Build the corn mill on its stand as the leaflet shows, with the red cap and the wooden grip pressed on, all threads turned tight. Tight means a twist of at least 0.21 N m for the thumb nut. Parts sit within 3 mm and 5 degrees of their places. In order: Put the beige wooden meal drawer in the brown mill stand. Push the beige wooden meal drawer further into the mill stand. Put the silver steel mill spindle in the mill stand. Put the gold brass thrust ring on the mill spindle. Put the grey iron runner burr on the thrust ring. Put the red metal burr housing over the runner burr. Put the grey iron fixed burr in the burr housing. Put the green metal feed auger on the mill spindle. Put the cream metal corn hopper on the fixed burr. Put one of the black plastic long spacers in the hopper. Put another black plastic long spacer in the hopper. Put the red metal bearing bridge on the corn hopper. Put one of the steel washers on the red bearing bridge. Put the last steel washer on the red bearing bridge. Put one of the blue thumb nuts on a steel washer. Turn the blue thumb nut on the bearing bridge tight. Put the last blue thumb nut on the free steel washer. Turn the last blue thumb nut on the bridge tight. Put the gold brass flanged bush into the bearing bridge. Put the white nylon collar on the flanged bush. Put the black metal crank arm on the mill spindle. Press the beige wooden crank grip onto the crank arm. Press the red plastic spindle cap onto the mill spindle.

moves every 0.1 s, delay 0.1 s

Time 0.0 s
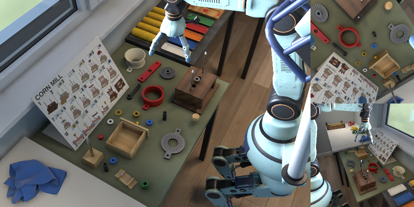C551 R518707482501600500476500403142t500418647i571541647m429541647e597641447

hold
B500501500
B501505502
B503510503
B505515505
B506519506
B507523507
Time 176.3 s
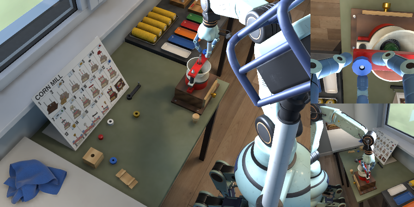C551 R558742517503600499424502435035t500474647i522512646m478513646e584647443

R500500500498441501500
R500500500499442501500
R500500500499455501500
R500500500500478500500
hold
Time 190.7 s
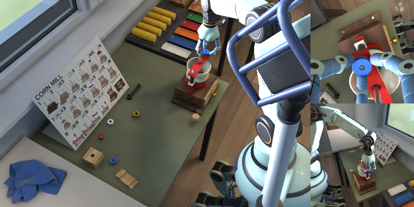C551 R558742517503600499510498401028t500478647i519511646m481511647e584647443

Rt500506497i493496497m508495496
Rt500518491i479488488m522487487
Rt500528485i469482477m532481476
Rt500522489i475485483m526485483
R500500499500503500500
R500500499500520500500m525486484
R500500499501537500500t500522488i473485481m527486482
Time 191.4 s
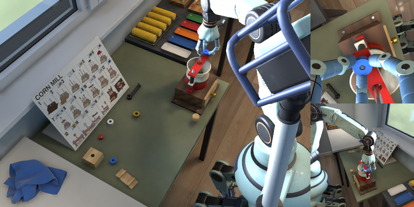C551 R558743517503600499508498400022t500481646i517509646m483509646e584647443

R501500499501545499500t500525486i470483478m530484479
R501500499501547499500t500527484i467481474m533482475
R500500499501548500500t500528482i466480472m534482473
R500500499501547500500t500528483
R500500499501547500500
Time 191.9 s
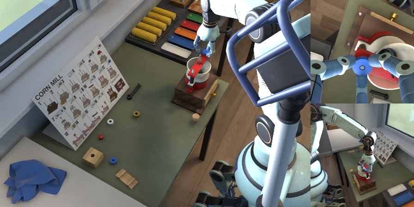C551 R558743517503600499441501419022t500481646i516509646m484509646e584647443

R500499499501548499500
R500499499501547499500
R500500499501547500500
R500500499501548500500
R500499499501548499500
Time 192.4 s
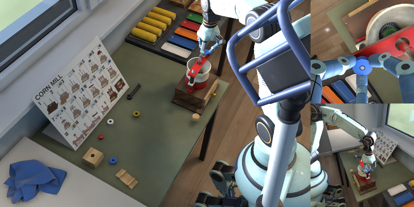C551 R558743517503600499400503495021t500481646i516509646m484509646e584647443

R500499499501547499500
R500500499501548500500
R500499499501547500500
R499499499501547499500
R499500499501548499500
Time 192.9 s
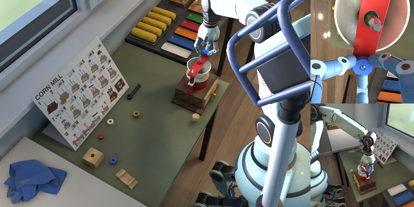C551 R558743517502600499435503576021t500481646i517509646m484509646e584647443

R499500499501547499500
R499499499501547499500
R499499500502548499500
R499500500502547499500
R499500500501547500500
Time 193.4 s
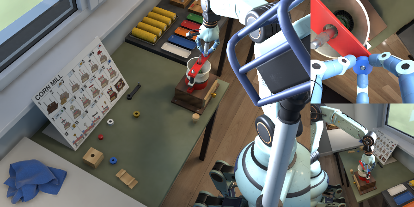C551 R558743517503600499528500596022t500481646i517508646m484510646e584647443

R500499500501547500500
R500499500501547499500
R499500500501547499500
R499499501501548499500i463483472m531479475
R500499501501547499500t500525486i464487475m527477478
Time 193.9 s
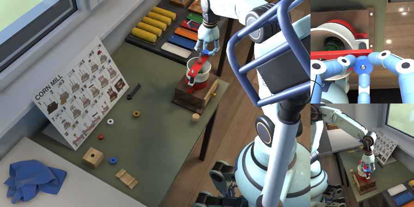C551 R558743517503600498592498538022t500482645i519506646m487513645e584647443

R501499500501546499500t500525485i463491475m526473476
R501499499502546500500t501520490i468498483m517472483
R501499499502545499500t501521489i466500481m516470482
R501499499501532499500t501524486i462499477m519467478
R500500500500500500500t501527483i459498473m522466474
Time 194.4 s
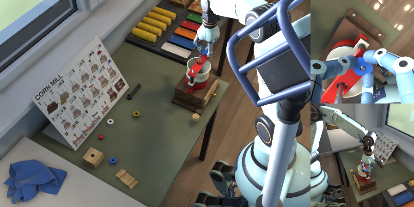C551 R558743517503600499589497454021t500482645i519500644m490517645e584647443

Rt501527483m522465474
Rt501527484i459498473m522464473
Rt501526484i460498473
Rt501526484i459499473m523464472
Rt501525485i460498474m524465473
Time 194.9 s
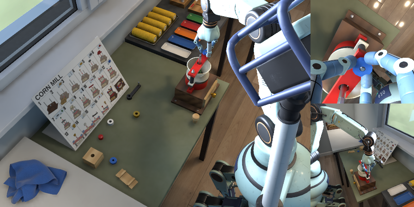C551 R558743518503600499589497454021t500482645i518502645m488515645e584647443

R500500498500496500500t501513494i479495489m516483489
R500500498500490500500t500499500i500499500m501500500
R500500499500490500500t500498500i502501500m499501500
R499500499t500496500i503502500m497502500
Rt500493500i506507500m491502500
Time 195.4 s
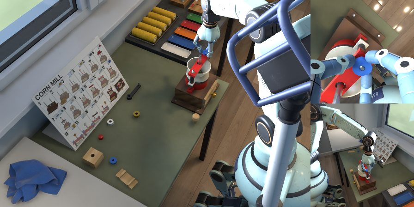C551 R558743517503600499594497465026t500480646i520503645m486516646e584647443

Rt500491500i507509500m489501500
Rt500494501i505511501m491498501
Ri501506501
Ri499503501
Rm500499500
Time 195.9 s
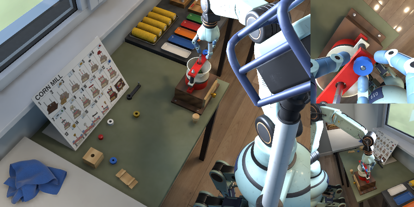C551 R558743517503600499594497465042t500471646i526513646m476516647e584647443

Rm500499500
R501500500
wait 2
R500498500t500501500i499500500m501499500
R500487500500499500500t500503499i497499499m504498499
R498473498500497500500t500507498i491495497m510494497
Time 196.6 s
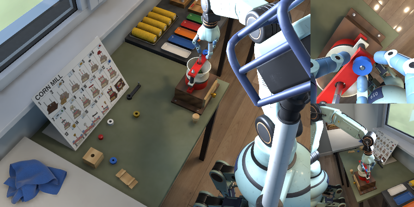C551 R558743517503600499594497465041t500472646i525514646m475514647e584647443

R490463489499490500500t500502499i497498499m504498499
R480463479499483500500t500499501i501501501m498501501
R470479469499478500500
R463498461499475500500
R461512459499473500500
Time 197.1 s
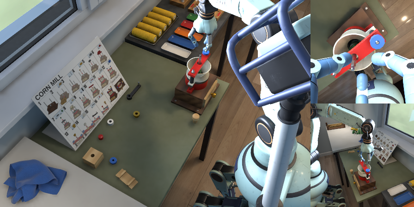C551 R550727509503600499599497488035t500474646i522513646m479513646e586643434

R461520458499471501500
R462523458499468501500
R463523459499467501500
R464523462499467501500
R465522463498467501500
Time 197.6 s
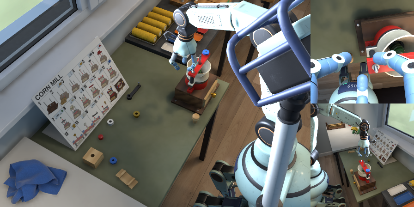C551 R532735488503600500592497538038t500473647i523513646m477513647e583642428

R466522463498466501500
R467521464499466501500
R466521464499466501500
R466521464499466501500
R467521465499467501500
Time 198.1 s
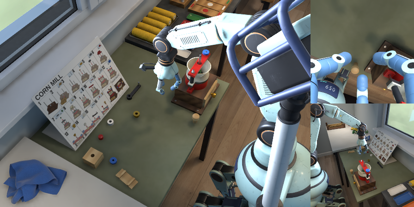C551 R511748465503600500545498589038t500473647i523513646m477513647e575645427

R467521464499467501500
R466521464499467501500
R466521464499467501500
R464522462499467501500
R463523461499467501500
